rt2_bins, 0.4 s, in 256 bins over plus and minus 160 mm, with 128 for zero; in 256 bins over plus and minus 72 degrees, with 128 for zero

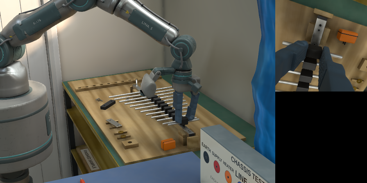R 606 -362 94, -7 -1 -100, -99 -12 7, 26. Base. Camera 177 -1748 707, 19 92 -33, 97 -22 -5

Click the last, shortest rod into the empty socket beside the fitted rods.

0 127 128 111 128 128 128 207 128 128 128
